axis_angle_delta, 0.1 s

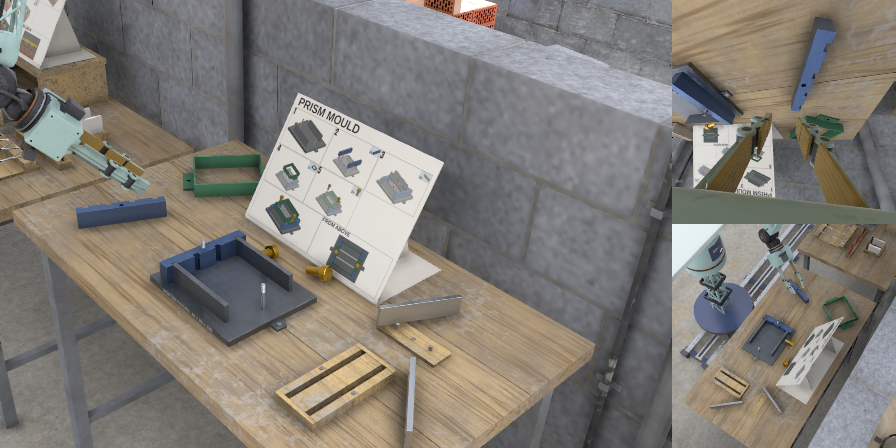R 687 -1 121, 66 -29 -69, 42 91 2, 50. Base. Camera -119 -1275 912, 64 56 -52, 68 -73 5

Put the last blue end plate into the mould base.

position: -1.4 3.8 -2.4; rotation: -0.32 -0.07 -0.94 2.1
base: 0.0 0.0 0.0
